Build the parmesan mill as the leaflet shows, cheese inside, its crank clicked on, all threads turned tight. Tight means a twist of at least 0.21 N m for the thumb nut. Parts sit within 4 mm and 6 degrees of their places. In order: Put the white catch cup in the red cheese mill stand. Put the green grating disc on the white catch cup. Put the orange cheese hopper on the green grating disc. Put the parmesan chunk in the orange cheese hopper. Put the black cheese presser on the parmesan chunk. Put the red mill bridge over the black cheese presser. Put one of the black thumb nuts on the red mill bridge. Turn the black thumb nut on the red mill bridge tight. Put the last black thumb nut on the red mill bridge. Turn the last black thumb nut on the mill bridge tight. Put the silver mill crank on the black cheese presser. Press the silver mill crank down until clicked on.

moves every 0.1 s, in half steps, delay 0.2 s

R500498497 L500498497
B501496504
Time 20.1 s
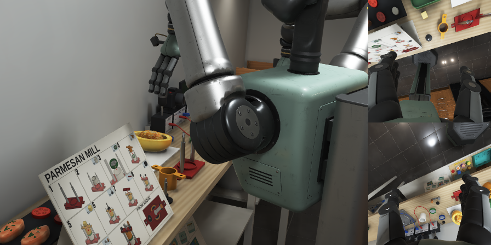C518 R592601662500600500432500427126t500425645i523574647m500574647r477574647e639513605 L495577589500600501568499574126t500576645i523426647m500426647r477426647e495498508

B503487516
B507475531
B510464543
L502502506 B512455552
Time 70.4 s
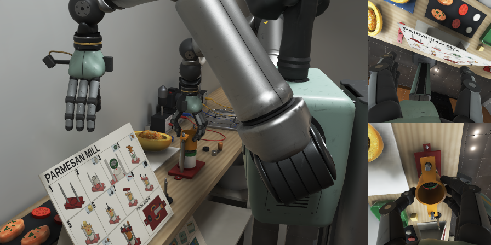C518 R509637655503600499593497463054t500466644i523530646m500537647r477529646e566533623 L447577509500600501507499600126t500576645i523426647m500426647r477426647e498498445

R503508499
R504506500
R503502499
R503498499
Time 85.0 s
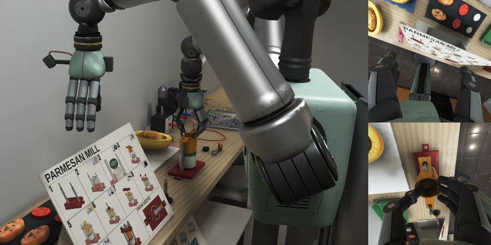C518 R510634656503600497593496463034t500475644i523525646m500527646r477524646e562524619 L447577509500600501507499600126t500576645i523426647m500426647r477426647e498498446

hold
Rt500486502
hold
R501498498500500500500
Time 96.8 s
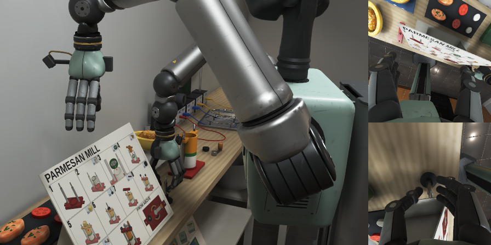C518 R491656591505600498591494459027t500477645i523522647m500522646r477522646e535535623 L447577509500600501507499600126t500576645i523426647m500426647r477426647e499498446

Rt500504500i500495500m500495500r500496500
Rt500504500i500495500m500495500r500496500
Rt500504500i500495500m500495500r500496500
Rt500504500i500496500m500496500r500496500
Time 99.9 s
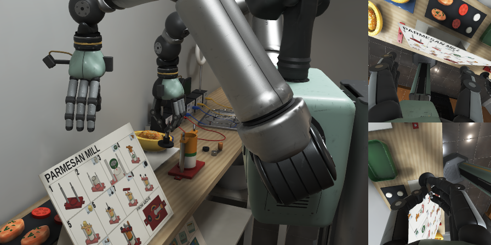C518 R491607592505600498591495459006t500488644i523505645m500512647r477508645e558513611 L447577509500600501507499600126t500576645i523426647m500426647r477426647e499498446

R513424519
R523440541500498500500
R534478564
R542516581499498497500
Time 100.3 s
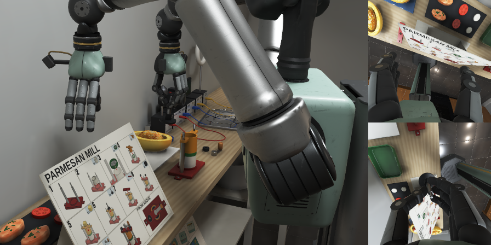C518 R493589595505600498591494459006t500488644i523505645m500512647r477508645e564506604 L447577509500600501507499600126t500576645i523426647m500426647r477426647e499498446

R544534586499496497500
R544538586
R544538585500498500500
R544536585500498500500e510512507
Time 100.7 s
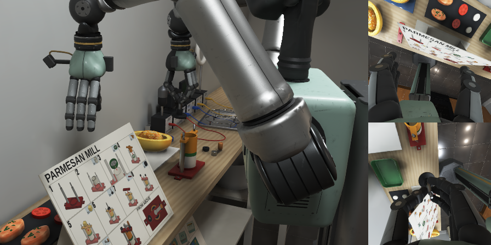C518 R501593613506600496592493461006t500488644i523505645m500512647r477508645e570507604 L447577509500600501507499600126t500576645i523426647m500426647r477426647e499498446

R544536585501496498500
R544536586
R542538586
R541540583503498499500
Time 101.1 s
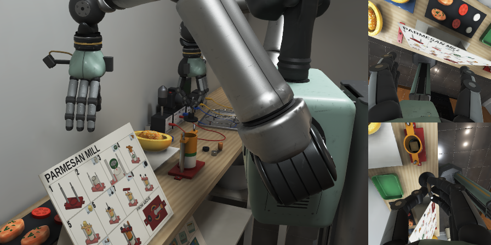C518 R511601632507600495593492463006t500488644i523505645m500512647r477508645e574511606 L447577509500600501507499600126t500576645i523426647m500426647r477426647e499498445

R538546571501498498500
R529552551500498500500m500490496
R517552525
R505544504
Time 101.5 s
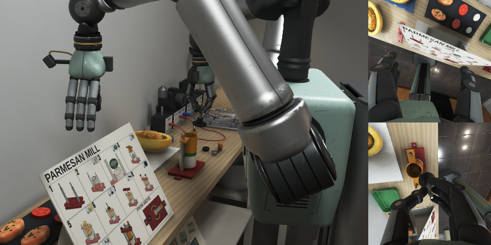C518 R519612649507600494593491464006t500488644i523505645m500512647r477508645e572515610 L447577509500600501507499600126t500576645i523426647m500426647r477426647e499498446

R502524496
hold
hold
hold
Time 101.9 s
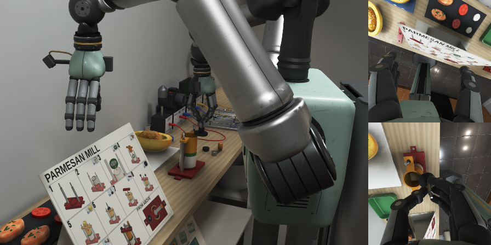C518 R520620652507600495593491465006t500488644i523505645m500512647r477508645e572519614 L447577509500600501507499600126t500576645i523426647m500426647r477426647e499498445

R490500502
R477500507501500498500
R468500512
R464502512499500497500
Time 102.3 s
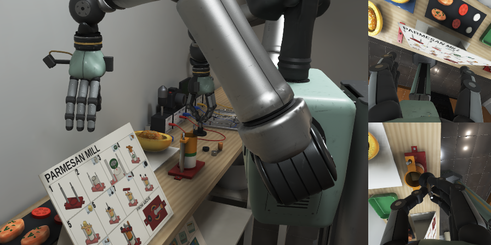C518 R519620652507600495593491465006t500488644i523505645m500512647r477508645e571519614 L448577509500600501507499600126t500576645i523426647m500426647r477426647e499498445

R466500511499500497500
R474500508
R488498503501500498500
hold
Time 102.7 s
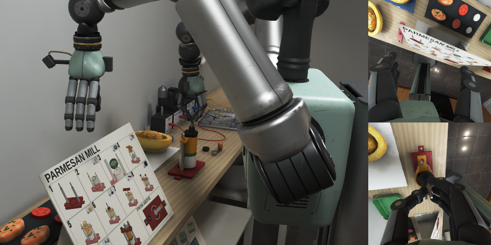C518 R511620655510599495593489465006t500488644i523505645m500512647r477508645e562521617 L447577509500600501507499600126t500576645i523426647m500426647r477426647e499498445

hold
hold
R501498498
R498500499496500498500
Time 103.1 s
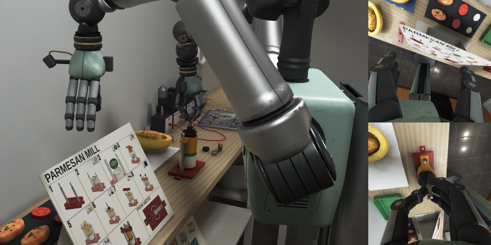C518 R510620656510599495593488465006t500488644i523505645m500512647r477508645e560522618 L447577509500600501507499600126t500576645i523426647m500426647r477426647e499498445

R498504499495500497500
R501508498497500496500
R502508496
R504506497500500500500
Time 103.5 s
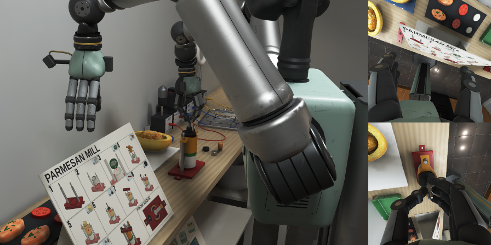C518 R509621656512599492593486465006t500488644i523505645m500512647r477508645e558522618 L447577509500600501507499600126t500576645i523426647m500426647r477426647e499498445

R504506497
R503508499
R501508498
R502508496
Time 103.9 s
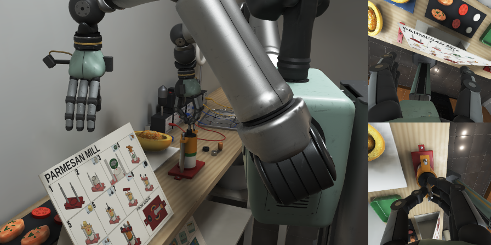C518 R509623656512599492593486465006t500488644i523505645m500512647r477508645e557523619 L447577509500600501507499600126t500576645i523426647m500426647r477426647e499498445

R502508496
R502508496
R504508497
R504508497
